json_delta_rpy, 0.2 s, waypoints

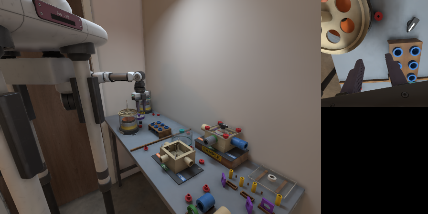R 564 -220 173, 0 1 -100, 76 -65 0, 39. Base. Camera -359 -486 491, 94 13 -31, 13 -99 -2

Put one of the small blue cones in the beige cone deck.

{"arm": {"position": {"x": 16.7, "y": -64.0, "z": -63.3}, "rotation": {"roll": -0.6, "pitch": 0.1, "yaw": -4.0}}, "base": {"forward": 0.2, "left": 0.3, "turn_left": 0.0}}
